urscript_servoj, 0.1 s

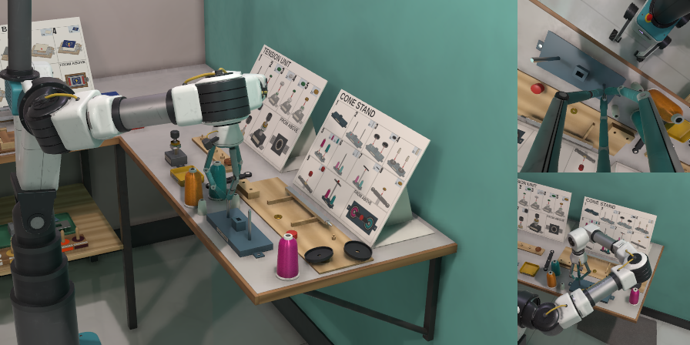R joints 115 40 -115 108 -80 74 149, 480 -107 85, 1 0 -100, -8 100 0, 6, tips 0 -7 200, 9 3 200, -10 6 200. Torso joints 271. Base. Camera -185 -1948 1037, 34 84 -41, 93 -38 0
servoj([2.0133, 0.6965, -2.0026, 1.8891, -1.3979, 1.2947, 2.6022])
rq_move(247)
set_thumb([0.000, -0.007, 0.200])
set_index([0.009, 0.003, 0.200])
set_middle([-0.010, 0.006, 0.200])
set_torso([0.271])
set_base([0.000, 0.000, 0.0000])

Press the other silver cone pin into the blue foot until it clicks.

rq_move(239)
set_thumb([0.000, -0.010, 0.200])
set_index([0.011, 0.006, 0.200])
set_middle([-0.011, 0.007, 0.200])
set_base([0.000, 0.000, 0.0001])
